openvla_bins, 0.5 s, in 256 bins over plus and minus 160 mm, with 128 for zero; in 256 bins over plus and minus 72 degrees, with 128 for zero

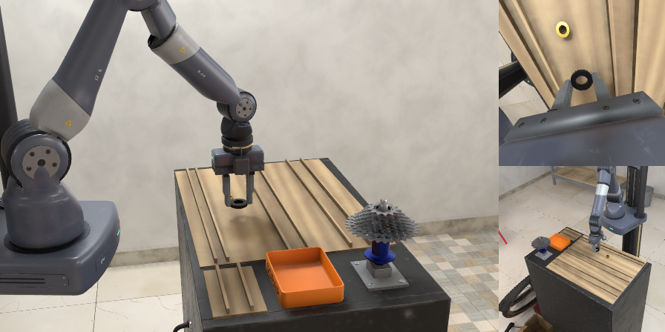R -25 76 1397, 1 93 36, 97 -10 21, 40. Base. Camera 624, -1 -93 -36

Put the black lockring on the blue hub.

178 108 70 128 100 117 72 128 128 128
